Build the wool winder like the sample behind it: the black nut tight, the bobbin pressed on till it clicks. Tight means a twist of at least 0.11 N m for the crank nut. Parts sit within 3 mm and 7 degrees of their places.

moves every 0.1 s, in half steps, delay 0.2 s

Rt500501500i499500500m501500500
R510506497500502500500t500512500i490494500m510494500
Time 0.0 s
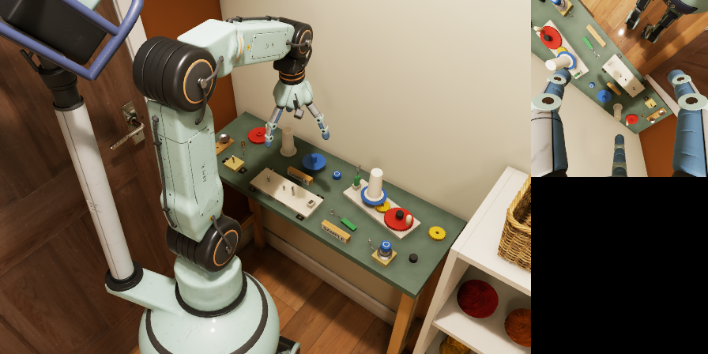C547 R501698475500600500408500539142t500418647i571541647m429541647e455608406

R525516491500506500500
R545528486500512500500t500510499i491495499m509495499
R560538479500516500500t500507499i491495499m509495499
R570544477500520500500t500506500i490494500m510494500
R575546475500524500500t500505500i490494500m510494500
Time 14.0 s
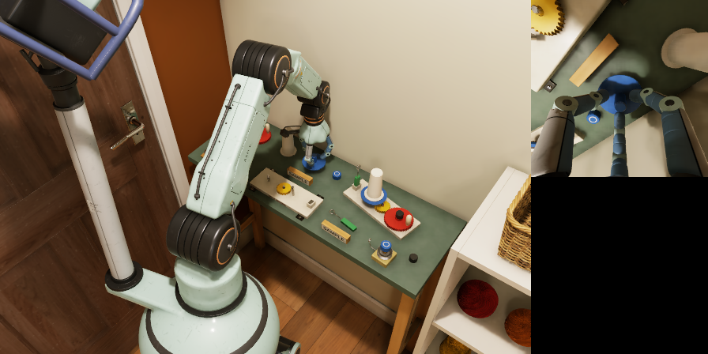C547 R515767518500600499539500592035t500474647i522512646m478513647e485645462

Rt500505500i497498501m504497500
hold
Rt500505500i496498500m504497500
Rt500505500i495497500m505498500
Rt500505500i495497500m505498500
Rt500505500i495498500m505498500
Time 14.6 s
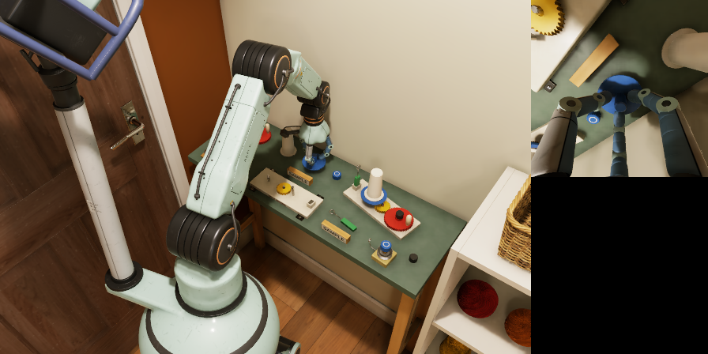C547 R516767518500600499539500592026t500480647i519510647m482510647e485645462

Rt500505500i495497500m505497500
Rt500505500i495497500m505497500
Rt500501499i498499499m502499499
Rt500507496i490494494m509495494
Rt500513493i483490489m516490489
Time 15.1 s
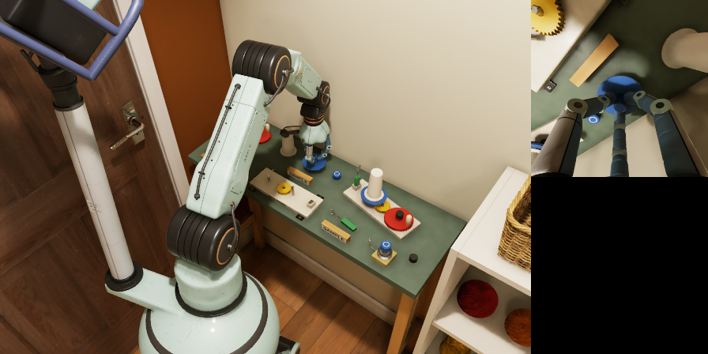C547 R516767518500600499539500592014t500486647i514508648m487508648e485645462

Rt500516491i479488486m520488487
R498496499i480489487m519489488
R496480494
R492462484
R480454459
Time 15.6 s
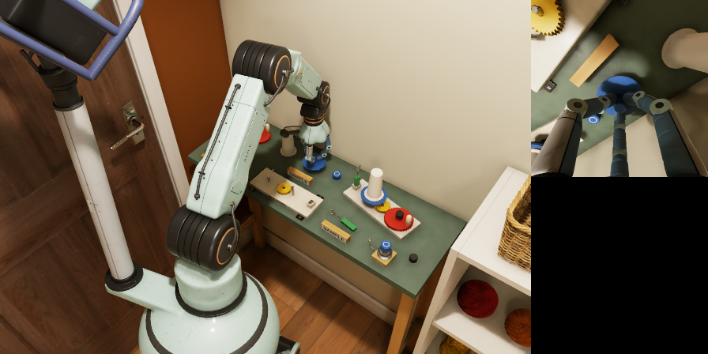C547 R515766518500600499539501592012t500487646i513507646m488507646e485643461

R465454432
R455458415
R453464409
R454470412
R459478421
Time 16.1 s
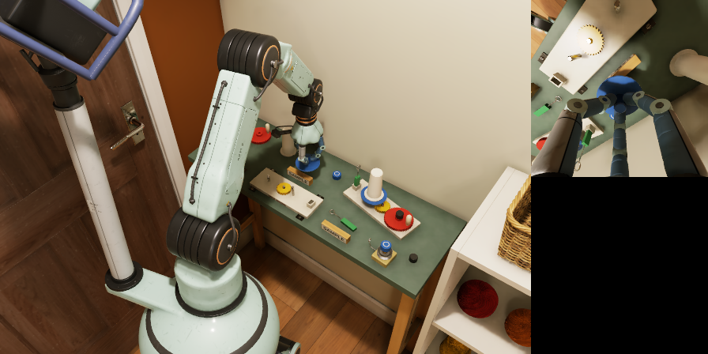C547 R507755502501600500539500592012t500487646i513507646m488507646e477627447

R468490441
R479500461
R490504483
R498502495
R500500500499500502500
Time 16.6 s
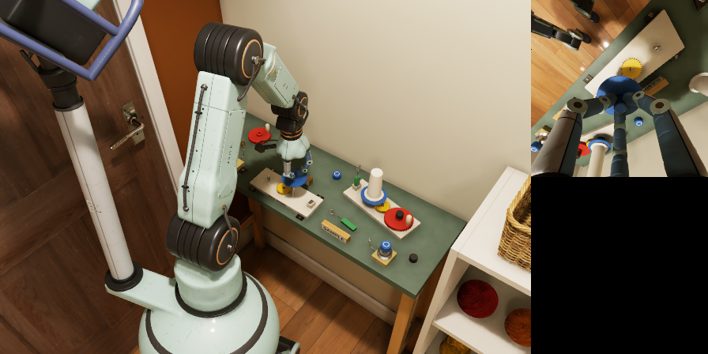C547 R498751485501600500539500592012t500487646i513507646m488507646e472620438

Ri479489487m518488488
hold
hold
R499500502
R496502505
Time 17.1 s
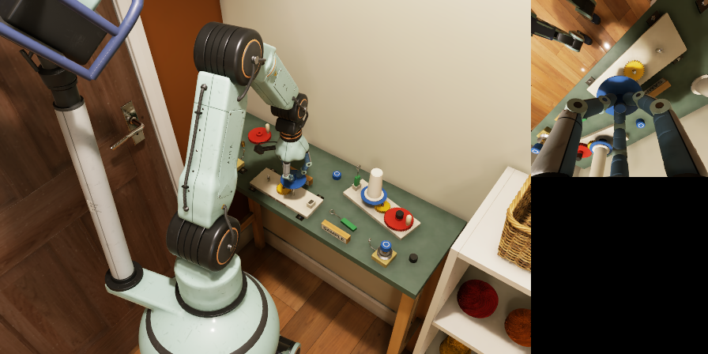C547 R498751485500600499539501592011t500487646i513507646m488507646e472620438

R494506509
R495508507
R497510501
R501510498
R500512500
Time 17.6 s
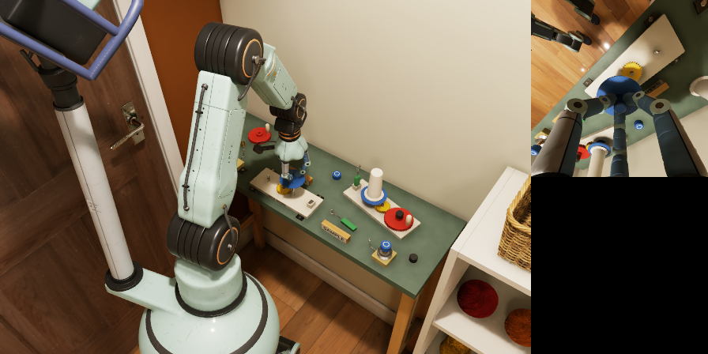C547 R497753487500600499539501592011t500487646i512507646m488507646e473621440

R500512500
R500510500
R500510500
R500512500
R500512500
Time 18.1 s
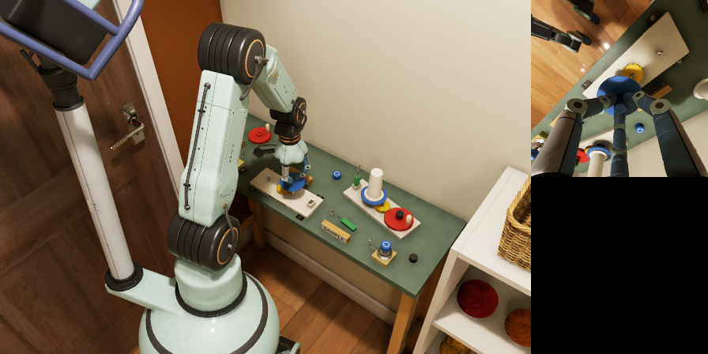C547 R497756486500600499539501592011t500487646i512507646m488507646e474623442

R500510500
R500510500
R500512500
R500512500
R500510500
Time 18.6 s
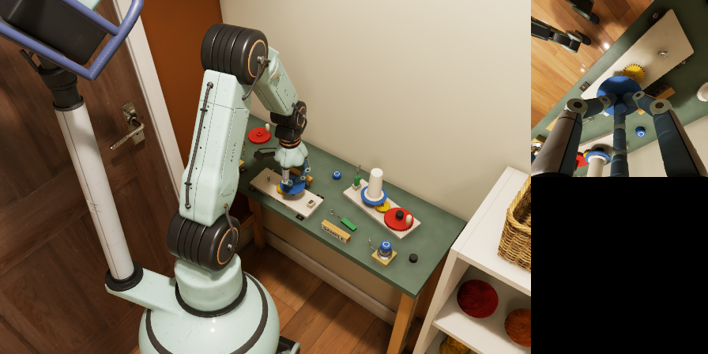C547 R497759486500600499539501592011t500487646i512507646m488507646e475624444

R500510500
R500512500
R500512500
R500510500
R500508500
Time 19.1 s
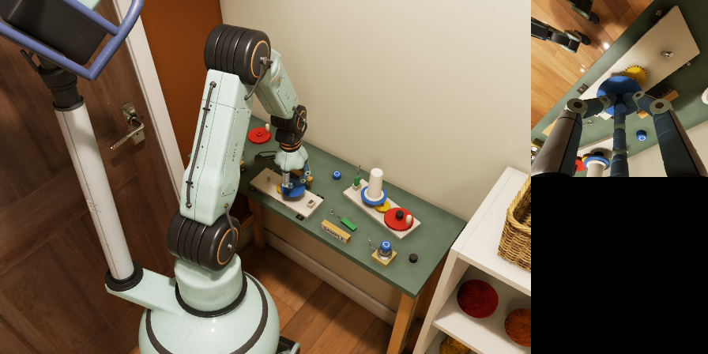C547 R498762486500600499539501592011t500487646i512507646m488507646e476626446

R500506500
R499506502
R499508502
R500510500
R500500500
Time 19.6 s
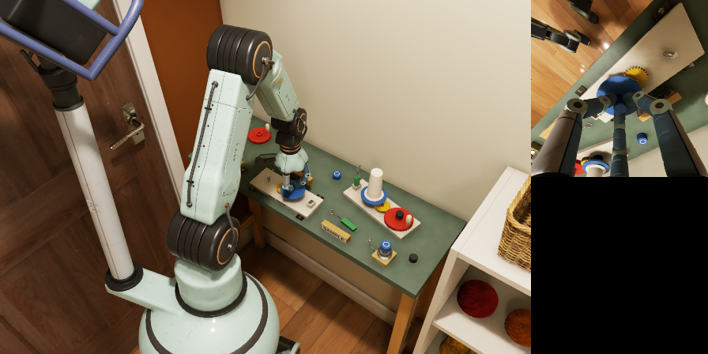C547 R498764486500600499539501592011t500487646i512507646m488507646e476627447

hold
hold
hold
hold
hold
Rt500508496i488494493m510493494
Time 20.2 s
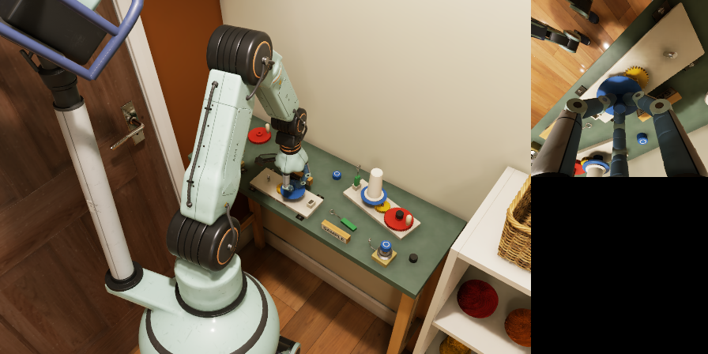C547 R498764486500600499539501592013t500486646i513507646m487507646e476627447

Rt500501500i499499500m501499500
Rt500498500i502501500m499501500
Rt500496500i503502500m497502500
Rt500496500i503502500m497502500
Rt500497500
Ri503502500m498501500
Rt500498500m498501500
R500492500t500490500i509505500m491505500
R500474500t500478500i519511500m481511500
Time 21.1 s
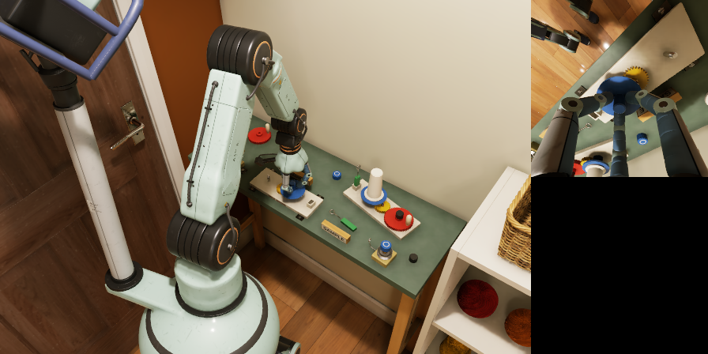C547 R498764486500600499539501592022t500481646i517510647m483509646e476627447

R498456506t500469500i527516500m472516500
R493440517t500475500i523513500m477514500
R485436537
R476450564
R470466585m498501500
